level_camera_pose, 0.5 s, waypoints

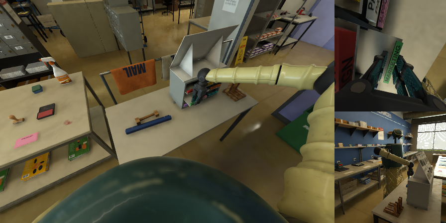R 221 634 609, -2 100 4, 48 5 -88, 24. Base. Head 8 51. Camera 766, 0 78 62, 100 0 0
R555658402498600504548505412024 B500500500 E500500

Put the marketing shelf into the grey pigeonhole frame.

R554658406481592535544540419024 E501500
